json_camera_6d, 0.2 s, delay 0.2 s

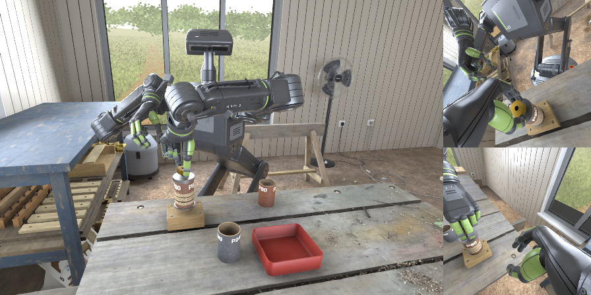R -215 -18 810, 38 92 -3, -64 24 -73, 34, tips 15 22 124, 24 72 125, 6 71 125, -10 40 66, -22 39 60. L -99 58 687, -1 95 33, 34 31 -89, 28, tips 15 -25 124, 24 -68 125, 6 -69 125, -9 -40 60, -21 -39 54. Base. Camera 441, 2 -95 -33
{"right": {"position": [-0.215, -0.018, 0.810], "rotation": [0.666, -0.296, -0.684, -0.642, 0.239, -0.729], "gripper": 0.034, "thumb": [0.015, 0.022, 0.124], "index": [0.024, 0.072, 0.125], "middle": [0.006, 0.071, 0.125], "ring": [-0.010, 0.040, 0.066], "little": [-0.022, 0.039, 0.060]}, "left": {"position": [-0.099, 0.058, 0.687], "rotation": [0.941, -0.105, 0.322, 0.338, 0.308, -0.889], "gripper": 0.028, "thumb": [0.015, -0.025, 0.124], "index": [0.024, -0.068, 0.125], "middle": [0.006, -0.069, 0.125], "ring": [-0.009, -0.040, 0.060], "little": [-0.021, -0.039, 0.054]}, "base": [0.000, 0.000, 0.000]}

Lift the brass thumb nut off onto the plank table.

{"right": {"position": [-0.215, -0.018, 0.810], "rotation": [0.666, -0.296, -0.684, -0.642, 0.238, -0.729], "gripper": 0.035, "thumb": [0.015, 0.022, 0.125], "index": [0.024, 0.071, 0.125], "middle": [0.006, 0.071, 0.125], "ring": [-0.010, 0.040, 0.066], "little": [-0.021, 0.039, 0.060]}, "left": {"position": [-0.100, 0.057, 0.687], "rotation": [0.356, -0.301, 0.885, 0.934, 0.125, -0.334], "gripper": 0.013, "thumb": [0.017, -0.042, 0.120], "index": [0.023, -0.061, 0.123], "middle": [0.006, -0.059, 0.122], "ring": [-0.010, -0.041, 0.057], "little": [-0.021, -0.040, 0.052]}, "base": [0.000, 0.000, 0.000]}
